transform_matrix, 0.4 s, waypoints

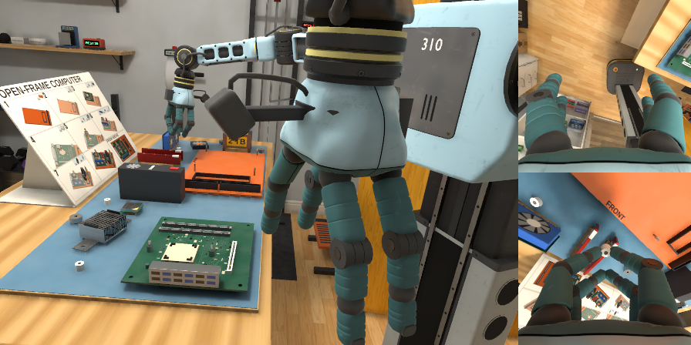R 388 -642 115, 16 6 -98, -32 95 0, 8, tips 19 -10 130, 19 14 130, -19 7 128, -19 -4 128. L 395 248 243, 0 0 -100, 0 -100 0, 112, tips 19 66 131, 19 -66 131, -19 -66 131, -19 66 131. Base. Camera 529 447 396, -34 -87 -35, -94 34 6
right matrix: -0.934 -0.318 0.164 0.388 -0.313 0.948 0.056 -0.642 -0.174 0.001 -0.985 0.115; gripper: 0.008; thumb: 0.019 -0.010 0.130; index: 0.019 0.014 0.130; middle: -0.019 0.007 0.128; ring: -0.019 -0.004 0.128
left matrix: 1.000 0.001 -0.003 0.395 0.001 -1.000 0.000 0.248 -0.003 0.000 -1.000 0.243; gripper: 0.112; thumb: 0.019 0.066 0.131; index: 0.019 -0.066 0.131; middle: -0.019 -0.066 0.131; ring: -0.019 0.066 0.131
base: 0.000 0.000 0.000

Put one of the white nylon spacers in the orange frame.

right matrix: -0.952 -0.256 0.165 0.332 -0.252 0.967 0.045 -0.694 -0.171 0.002 -0.985 0.084; gripper: 0.000; thumb: 0.019 0.000 0.126; index: 0.019 -0.002 0.124; middle: -0.019 -0.001 0.124; ring: -0.019 0.005 0.123
left matrix: 1.000 0.001 -0.003 0.394 0.001 -1.000 -0.001 0.248 -0.003 0.001 -1.000 0.243
